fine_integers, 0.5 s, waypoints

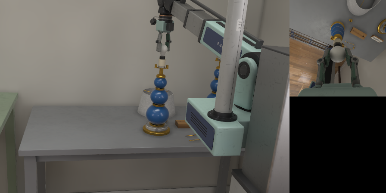R 680 187 1151, 0 0 -100, 48 -88 0, 43. Base. Camera -983 609 1412, 94 -20 -29, -18 -98 7
68013,18653,115139,30417,7773,-13,4256,0,0,0

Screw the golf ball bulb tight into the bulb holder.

68032,18666,115125,30448,7824,-59,5269,10,83,-1
